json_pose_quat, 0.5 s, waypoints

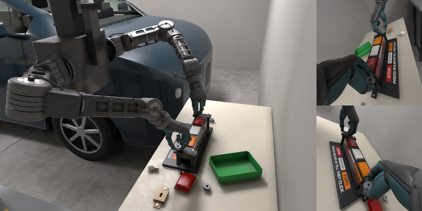R 540 -169 965, 2 -1 -100, 77 64 1, 19, tips 16 29 124, 24 63 126, 7 63 125, -10 42 57. L 539 131 966, 0 0 -100, -62 79 0, 18, tips 15 -29 124, 25 -62 126, 6 -63 125, -10 -42 57. Base. Camera 770 -866 1517, -36 82 -45, 93 37 -6
{"right": {"position": [0.540, -0.169, 0.965], "rotation": [0.009, 0.427, 0.904, 0.000], "gripper": 0.019, "thumb": [0.016, 0.029, 0.124], "index": [0.024, 0.063, 0.126], "middle": [0.007, 0.063, 0.125], "ring": [-0.010, 0.042, 0.057]}, "left": {"position": [0.539, 0.131, 0.966], "rotation": [0.000, 0.327, -0.945, -0.001], "gripper": 0.018, "thumb": [0.015, -0.029, 0.124], "index": [0.025, -0.062, 0.126], "middle": [0.006, -0.063, 0.125], "ring": [-0.010, -0.042, 0.057]}, "base": [0.000, 0.000, 0.000]}

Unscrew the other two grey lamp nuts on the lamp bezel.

{"right": {"position": [0.541, -0.171, 0.964], "rotation": [0.008, 0.124, 0.992, 0.001], "gripper": 0.004, "thumb": [0.016, 0.044, 0.120], "index": [0.023, 0.055, 0.123], "middle": [0.006, 0.056, 0.122]}, "left": {"position": [0.540, 0.132, 0.966], "rotation": [0.000, 0.625, -0.780, -0.001], "gripper": 0.003, "thumb": [0.017, -0.042, 0.120], "index": [0.022, -0.054, 0.123], "middle": [0.006, -0.056, 0.122], "ring": [-0.010, -0.043, 0.056]}}
